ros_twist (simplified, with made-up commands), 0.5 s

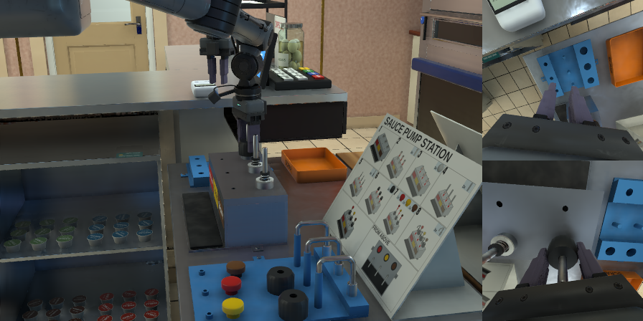R 456 104 150, 0 0 -100, -24 97 0, 51. L 416 385 275, 0 0 -100, 86 -51 0, 26. Base. Camera 217 -1286 561, 15 94 -31, 99 -16 -2

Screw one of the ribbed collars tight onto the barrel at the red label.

right_twist: {linear: {x: 0.000, y: 0.002, z: 0.000}, angular: {x: 0.00, y: 0.00, z: -0.02}}
right_gripper: {position: 0.066}
left_twist: {linear: {x: 0.000, y: 0.000, z: 0.000}, angular: {x: 0.00, y: 0.00, z: 0.00}}
left_gripper: {position: 0.026}
cmd_vel: {linear: {x: 0.000, y: 0.000}, angular: {z: 0.000}}
